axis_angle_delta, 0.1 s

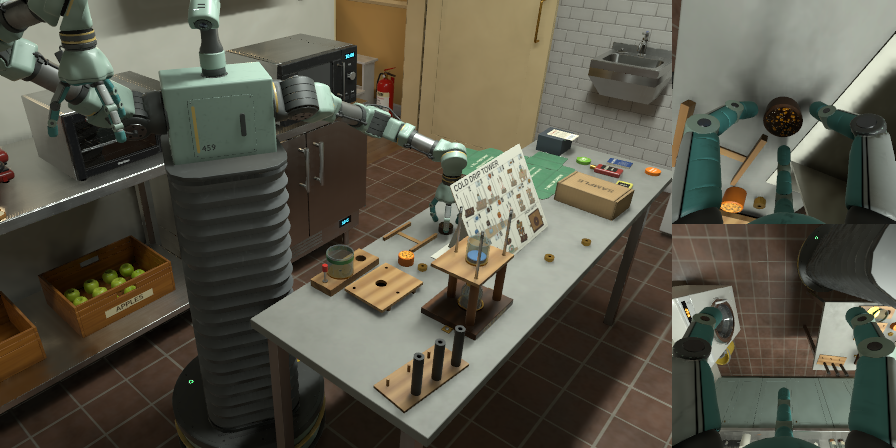R 364 -267 606, 0 0 -100, 0 100 0, 142, tips 0 -82 147, 71 41 147, -71 41 147. L 61 705 37, 0 0 -100, 1 100 0, 67, tips 0 41 147, 36 -21 146, -36 -21 146. Base. Camera 1512 -150 1001, -82 26 -51, 31 95 -1

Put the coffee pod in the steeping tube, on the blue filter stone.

right position: 0.0 0.0 0.0
left position: 0.0 0.0 -1.0; rotation: 0.65 -0.70 -0.30 0.1; gripper: 5.9; thumb: 0.0 -0.5 0.0; index: -0.4 0.2 0.0; middle: 0.4 0.2 0.0
base: 0.0 0.0 0.0
